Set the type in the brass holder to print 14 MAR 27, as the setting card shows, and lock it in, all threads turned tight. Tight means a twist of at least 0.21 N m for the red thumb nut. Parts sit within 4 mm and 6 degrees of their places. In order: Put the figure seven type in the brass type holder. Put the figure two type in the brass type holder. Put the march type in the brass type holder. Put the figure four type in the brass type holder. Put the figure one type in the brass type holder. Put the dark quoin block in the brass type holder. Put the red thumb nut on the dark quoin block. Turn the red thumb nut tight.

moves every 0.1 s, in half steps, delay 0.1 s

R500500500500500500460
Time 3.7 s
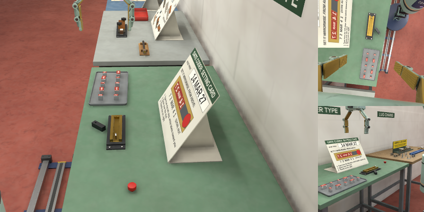C530 R449606573500600500400500491176e397471480

R496510507500500500460
R492528520500500500460
R488552537500500500460
R483570552500500500460
R479582562500500500460
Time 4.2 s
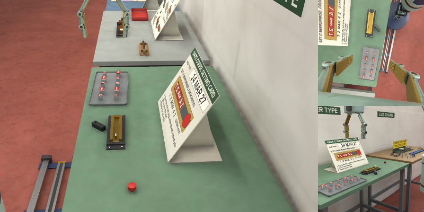C530 R447613579500600500400500491136e398474485

R477588566501500499460
R477590566503500500460
R475590566503500500460
R477592566504500498460
R477592563504500498465
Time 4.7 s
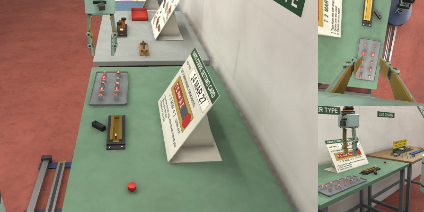C530 R441637596500600498400499492064e401487505

R481594556
R484600550
R486602542506500500500
R489600530
R495584517
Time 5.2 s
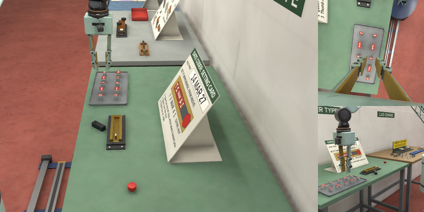C530 R436664610500600498400500492036e403504524

R498560509
R500532503
hold
hold
hold
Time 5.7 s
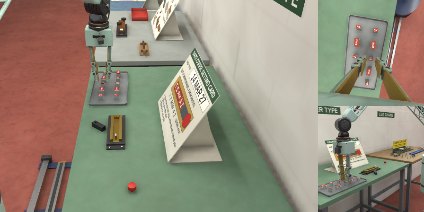C530 R436675611500600499400500492036e404511530

R500502500
R500512500
R501520499
R501524499
R500520500
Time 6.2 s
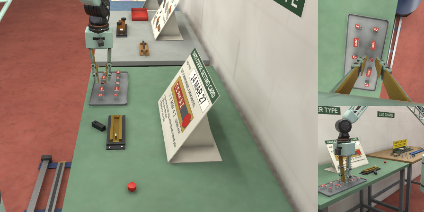C530 R436678611500600500400500492036e405512531

R500514500
hold
hold
hold
R500500500500500500477
hold
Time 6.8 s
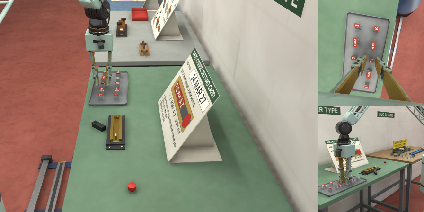C530 R436680611500600500400500492036e405513532

hold
hold
hold
hold
R500496500
R500478500500500500493
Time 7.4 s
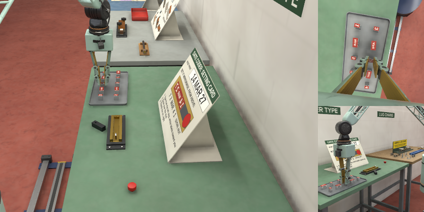C530 R436680611500600500400500492019e405513532

R501456496500500500504
R506436476
R516428453
R525444422
R532470402
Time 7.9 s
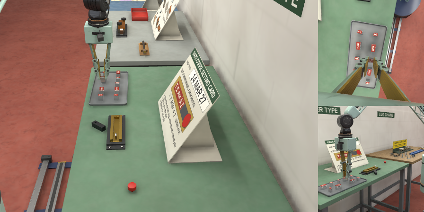C530 R437668606501600501400501492019e404504524

R535492394
R536496392
R538500391
R538500391
R536500392
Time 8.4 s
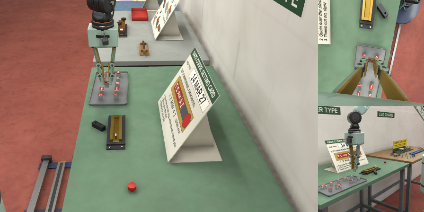C530 R447664579500600502400500492019e409492507

R536500392
R536502389
R535504391494498500500
R534510398
R531520409
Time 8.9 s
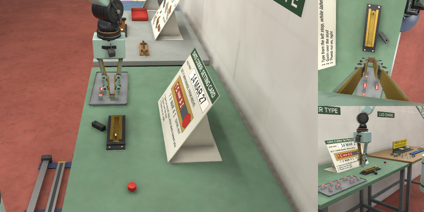C530 R456664550500600502400500491019e416484492

R521528438
R511530467
R504520487
R500508497
hold
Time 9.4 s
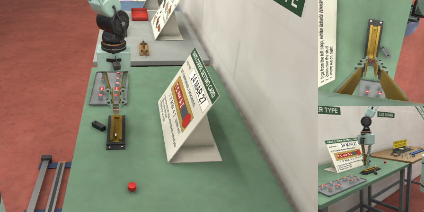C530 R461670535499600500400499491019e422484488

hold
R500502500
R500504500
R500508500
R500510500
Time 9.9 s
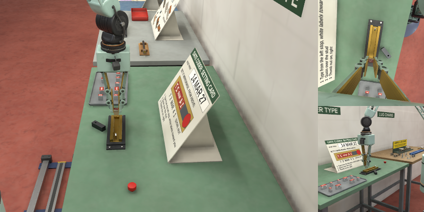C530 R461670535500600500400500491019e422485488

R500512500
R500510500
R500510500501500499500
R500508500
R500510500
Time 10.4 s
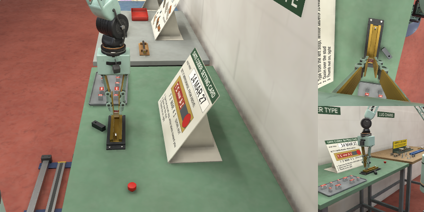C530 R461673535500600500400500491019e423486490

R500510500
R501510501
R501510501
R500510500
R499510501
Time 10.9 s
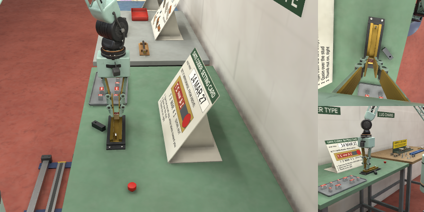C530 R461676535500600500400500491019e425488491

R499508504
hold
hold
R500500500
hold
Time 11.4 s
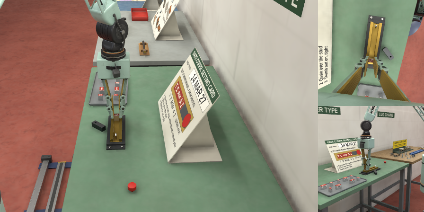C530 R461677536500600500400500491019e425489493

R500500500500500500517
hold
hold
hold
R500496500
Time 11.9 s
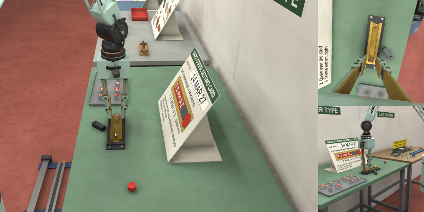C530 R461677536500600500400500491036e425489493

R500480500
R499462507
R496450534
R494450565
R493466591499498501500
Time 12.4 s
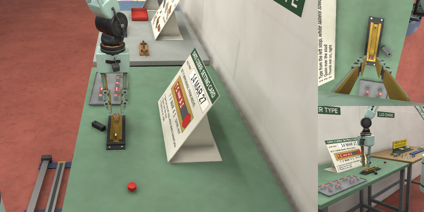C530 R461670539501600501400501491036e421485490

R491486605
R489500612
R488500611501498501500
R489500609503496500500
R491502611
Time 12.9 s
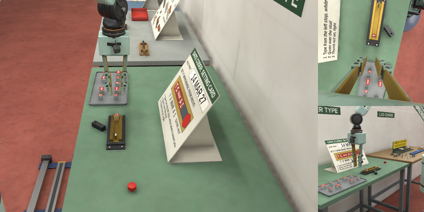C530 R458665566500600498401500490036e417491502

R488502611
R489504609503498500500
R489504612506496500500
R491504611506496500500
R489504609
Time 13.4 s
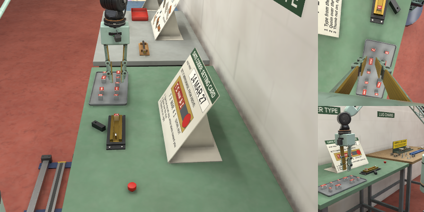C530 R456665592500600498401499488036e414503518

R489508609
R490522602504498498500
R491534587
R495542555506498500500
R498538526
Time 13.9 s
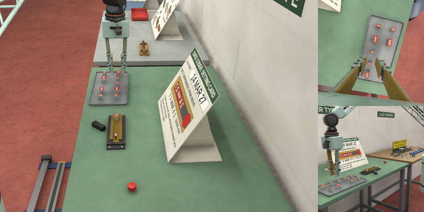C530 R453669622500600497401500486036e413520534

R500524508
hold
hold
hold
R500512497
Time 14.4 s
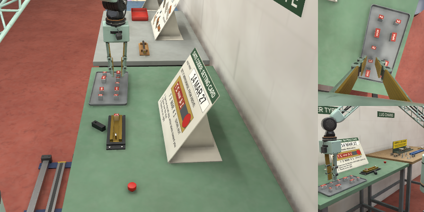C530 R453674625500600500401500485036e414523536

R500524497
R501528499
R500524500
R500514500
hold
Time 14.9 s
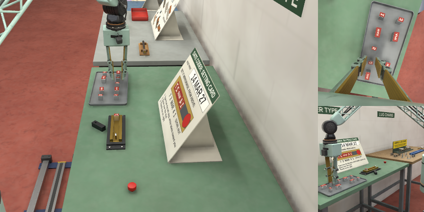C530 R453679625500600500401500485036e414525537

hold
hold
R500500500500500500477
hold
hold
hold
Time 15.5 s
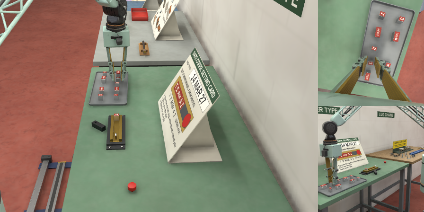C530 R453680625500600500401500485025e414526537

hold
hold
R500490500500500500493
R500472500500500500504
R499448489
R502430472
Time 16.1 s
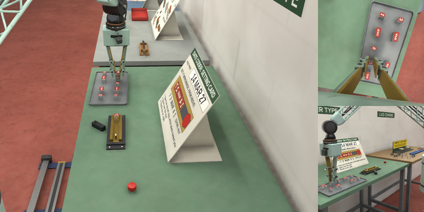C530 R453677625500600500401500485019e414524537

R505432445
R508454418499502501500
R510480400
R512492395496502502500
R511498393
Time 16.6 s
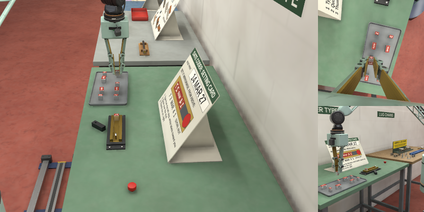C530 R454664608500600502401501486019e413507523

R511500393494502500500
R509500395494502500500
R509500395496504502500
R509500392
R511498393496502502500
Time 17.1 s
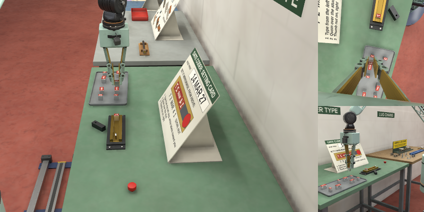C530 R457664580500600502401501488019e415494507

R509500395494502500500
R511502393
R511500393494502500500
R511500393
R510506398
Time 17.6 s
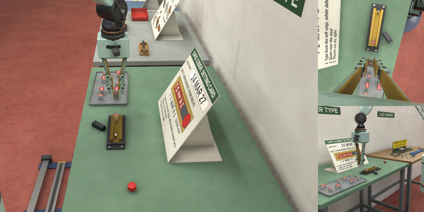C530 R459664551500600502401500490019e418485492

R508516405497502500500
R507524428
R504530457
R502526483494500500500
hold
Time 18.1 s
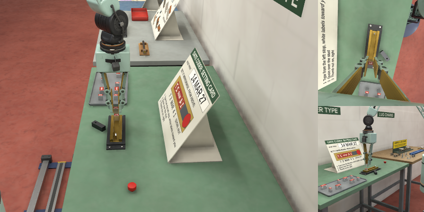C530 R461668530500600502400500491019e422482483

R501502501
hold
hold
R499502499
R500506500
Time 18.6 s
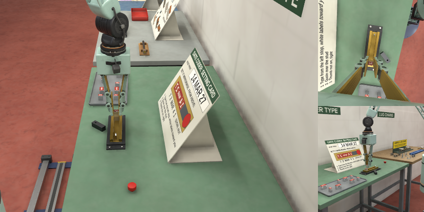C530 R462670529500600500400500491019e423483485

R500510500
R500510500
R500510500
R500510500
R500510500
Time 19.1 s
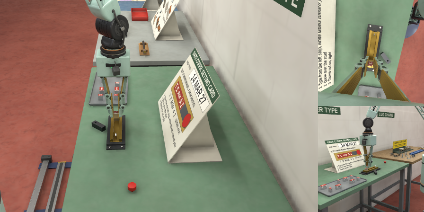C530 R462672529500600500400500491019e424484486

R500510500
R500510500
R500510500
R500510500
R500510500
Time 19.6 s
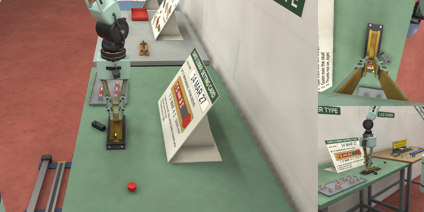C530 R462675529500600500400500491019e425486488

R500510503
R500508503
R500506503
hold
hold
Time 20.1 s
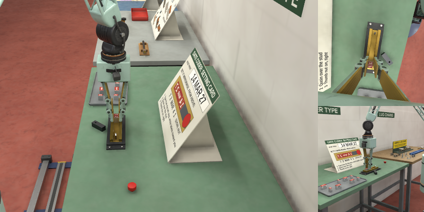C530 R462677530500600500400500491019e426488489

R500502500500500500517
hold
hold
hold
hold
hold
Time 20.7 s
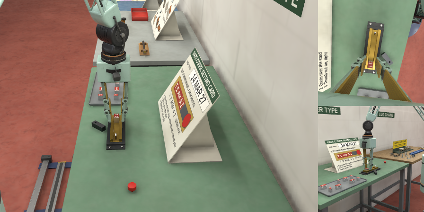C530 R462678530500600500400500491036e427488490

R499488501
R500468503
R498452520
R494446551
R490458583
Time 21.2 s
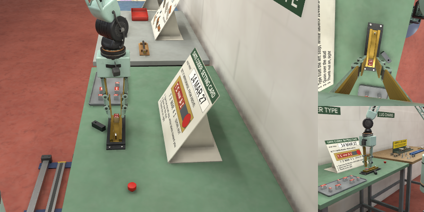C530 R462673531500600500400500491036e423484487

R489476601
R491494611500498500500
R488502614
R488502614
R487502612503498500500
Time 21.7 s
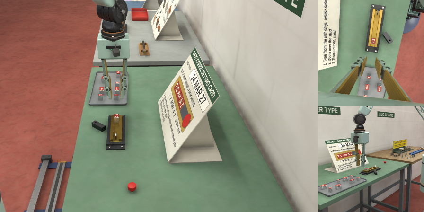C530 R459665557500600499400500490036e417488498

R487502612
R488504614
R488514608506498500500
R489528598
R492538574
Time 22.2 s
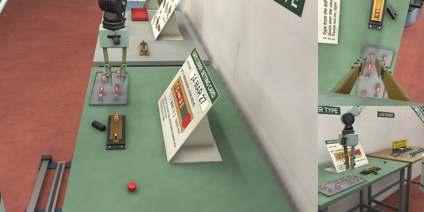C530 R455666587500600498401500489036e415500514

R498540541
R498530514
R499516501
R500504500
R500500500
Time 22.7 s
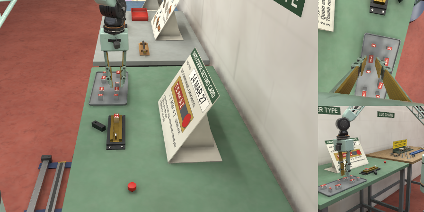C530 R454674597500600499401500489036e415508522

hold
R500506500
R500518500
R500526500
R500526500
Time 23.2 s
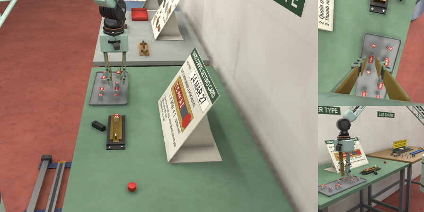C530 R454676597500600500401500489036e416508522

R501518499
R501510499
R500502500
hold
hold
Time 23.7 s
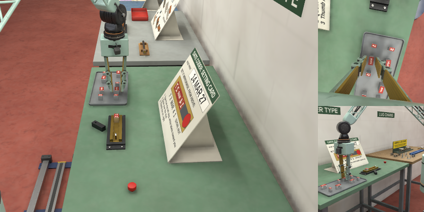C530 R454680597500600500401500489036e417510524

R500500500500500500477
hold
hold
hold
hold
hold
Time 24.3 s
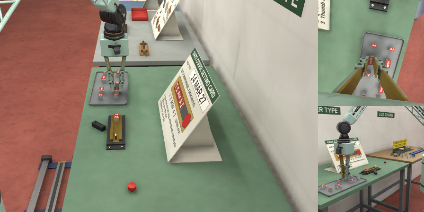C530 R454680597500600500401500489019e417510524

R500490500500500500493
R500472500500500500504
R501448490
R502432472
R505434445499500501500
R508454420
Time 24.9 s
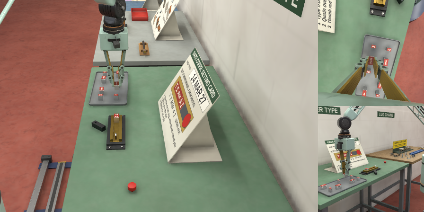C530 R455670595501600501401501489019e415504518

R511476405
R512490395496502502500
R511498393
R512502395
R511500393
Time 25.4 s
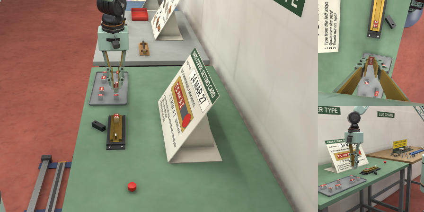C530 R457664570500600502401500489019e415490502

R512500395496502502500
R512500395
R511502396
R508508399
R510516406496502499500
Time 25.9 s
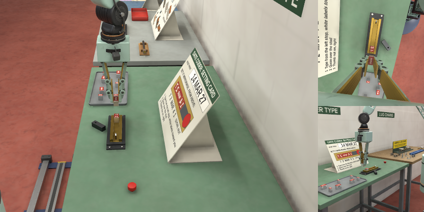C530 R460664541499600502400500490019e419482487

R508524429
R505530459
R502526483
hold
hold
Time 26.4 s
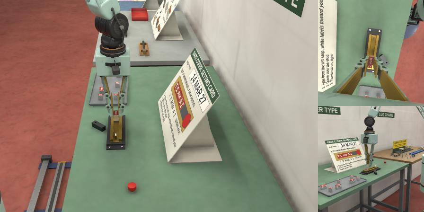C530 R462670526500600501400500491019e423482482

hold
hold
R500502500
R500506500
R499510501
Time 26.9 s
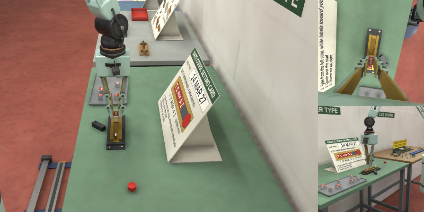C530 R462670526500600500400500491019e423482483

R499510501
R500510500
R500510500
R500510500
R500510500
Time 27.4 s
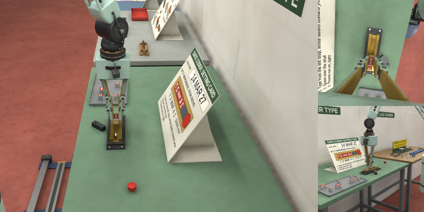C530 R462673526500600500400500491019e425484485

R500510500
R500510500
R500510500
R500510500
R499508501
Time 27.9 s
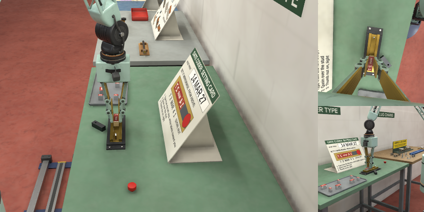C530 R462676526500600500400500491019e426486486

R500508503
R500506503
hold
hold
hold
